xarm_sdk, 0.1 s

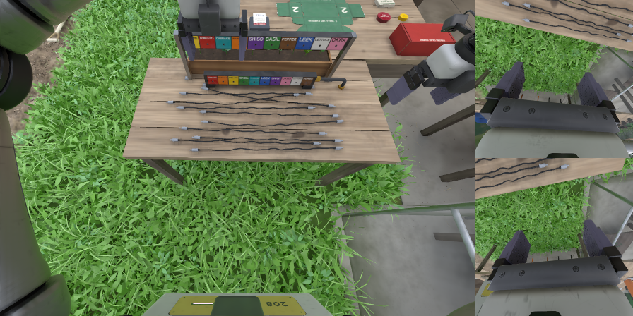R 494 -416 426, 0 0 -100, 0 -100 0, 94. L 556 44 491, 0 0 -100, 0 -100 0, 94. Base. Head 0 69. Camera 216 0 739, 36 0 -93, 0 -100 0
right.set_servo_cartesian([493.9, -415.9, 426.3, 180.0, 0.0, 0.0])
right.set_gripper_position(850)
left.set_servo_cartesian([556.0, 43.7, 491.0, -180.0, 0.0, 0.0])
left.set_gripper_position(850)
base.move(0.0, 0.0, 0.0)
head.move(0.0, 68.8)

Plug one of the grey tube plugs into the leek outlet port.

left.set_servo_cartesian([556.0, 43.7, 492.0, -180.0, 0.0, 0.0])
base.move(1.2, 0.0, 0.0)
head.move(0.0, 68.7)
